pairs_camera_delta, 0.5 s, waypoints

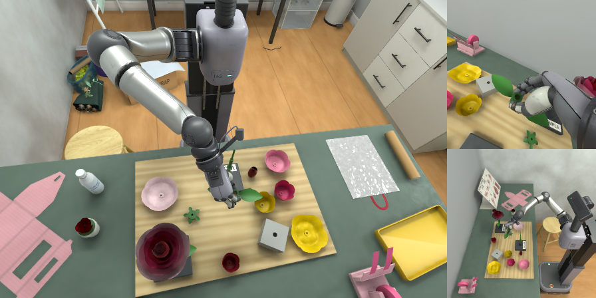R 30 118 593, 38 42 83, 11 87 -49, 16, tips 13 23 104, 20 51 106, 6 53 106, -8 35 50. Base. Camera 1713, 10 -49 -86

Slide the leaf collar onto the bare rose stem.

position x=+4 y=-116 z=-6 rotation rx=+2.2 ry=-9.8 rz=-16.8 grip=-15 thumb thumb_x=+1 thumb_y=+6 thumb_z=-1 index index_x=-1 index_y=-4 index_z=-1 middle middle_x=+0 middle_y=-3 middle_z=-1 ring ring_x=+0 ring_y=+0 ring_z=+1
